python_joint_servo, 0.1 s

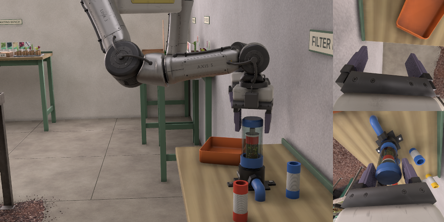R joints 35 13 -37 76 30 -98 97, 560 -145 158, 0 1 -100, 91 41 0, 62. L joints -14 -1 -3 122 11 -89 131, 352 173 142, 31 -24 -92, -78 -61 -10, 94. Torso joints 542. Camera 1117 -1081 445, -66 72 -22, 74 67 -2
right.servo_j([0.613, 0.227, -0.645, 1.319, 0.529, -1.712, 1.687])
right.gripper.move(0.062)
left.servo_j([-0.244, -0.016, -0.051, 2.131, 0.201, -1.555, 2.286])
left.gripper.move(0.094)
torso.move(0.542)

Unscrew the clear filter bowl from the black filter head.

right.servo_j([0.613, 0.228, -0.646, 1.319, 0.529, -1.712, 1.686])
right.gripper.move(0.040)
